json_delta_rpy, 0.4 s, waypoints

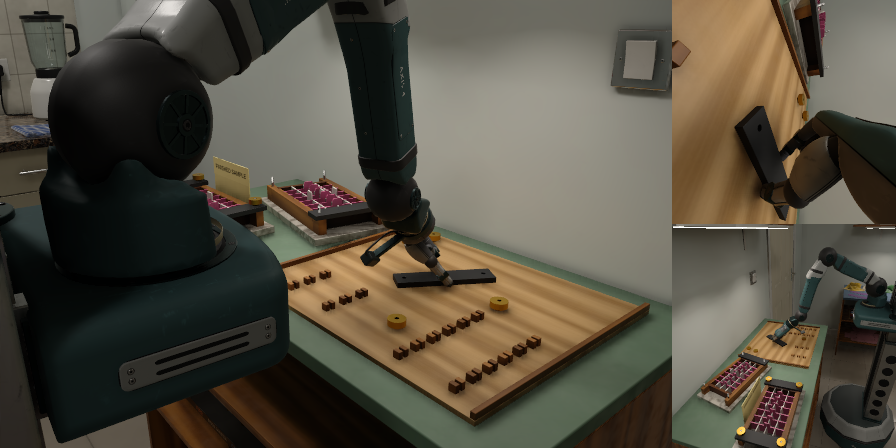R 607 212 842, 52 -29 -80, 48 87 0, 24, tips 15 16 124, 15 65 126, 7 44 67. Base. Camera -66 -448 1254, 54 78 -33, 82 -57 -1

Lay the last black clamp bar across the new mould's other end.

{"arm": {"position": {"x": 0.3, "y": 0.1, "z": 32.0}, "rotation": {"roll": 0.0, "pitch": 0.0, "yaw": 0.1}, "grip": 0.10, "thumb": {"thumb_x": 1.1, "thumb_y": 8.0, "thumb_z": -1.0}, "index": {"index_x": 1.1, "index_y": -7.9, "index_z": -1.9}, "middle": {"middle_x": 0.0, "middle_y": 1.1, "middle_z": -3.9}}}
